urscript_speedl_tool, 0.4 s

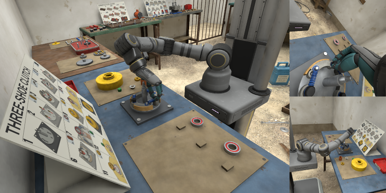R 11 345 533, 6 100 0, 69 -4 -72, 6, tips 13 30 104, 19 48 106, 5 48 105. Base. Camera 405, -4 54 84, 100 8 0

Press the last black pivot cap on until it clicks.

speedl(in_tool([0.002, 0.001, -0.027, 0.00, 0.00, 0.00]), a=5)
rq_move(255)
set_thumb([0.000, 0.000, 0.000])
set_index([0.000, 0.000, 0.000])
set_middle([0.000, 0.000, 0.000])
set_base([0.000, 0.000, 0.000])
